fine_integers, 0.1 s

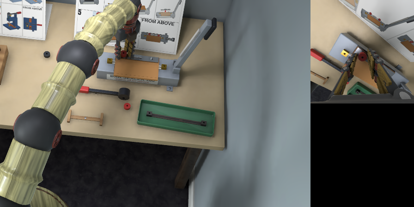R 655 -507 94, 0 1 -100, 30 -95 -1, 33. Camera -391 -116 1665, 44 -24 -86, -30 -95 11
65549,-50695,9449,-30968,-4714,-20,3326

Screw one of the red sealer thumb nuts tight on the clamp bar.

65548,-50679,9487,-28973,-11947,-57,3330
